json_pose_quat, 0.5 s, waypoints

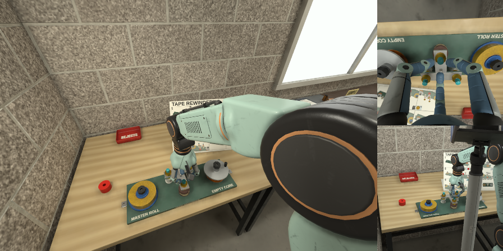R 425 202 110, -1 0 -100, 29 96 -1, 28, tips 0 -22 147, 19 11 146, -19 11 146. Base. Camera 65 205 619, 81 -5 -58, -6 -100 0
{"arm": {"position": [0.425, 0.202, 0.110], "rotation": [0.005, -0.144, -0.990, 0.003], "gripper": 0.028, "thumb": [0.000, -0.022, 0.147], "index": [0.019, 0.011, 0.146], "middle": [-0.019, 0.011, 0.146]}, "base": [0.000, 0.000, 0.000]}

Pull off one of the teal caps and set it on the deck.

{"arm": {"position": [0.425, 0.201, 0.085], "rotation": [0.004, -0.145, -0.989, 0.002], "gripper": 0.029, "index": [0.020, 0.012, 0.146], "middle": [-0.020, 0.012, 0.146]}}
